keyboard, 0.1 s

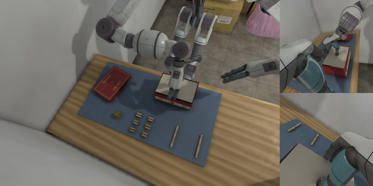R 96 841 398, -4 99 -11, -38 -12 -92, 54, tips 21 17 153, 29 91 155, 6 91 154. L 384 690 399, -23 94 26, 96 17 23, 119, tips 21 14 152, 30 -130 154, 6 -130 154. Base. Camera 965, -12 89 43, 99 13 0

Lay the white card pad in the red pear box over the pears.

R> x1 thumb -1 -12 1 index 0 6 1 middle 0 3 1
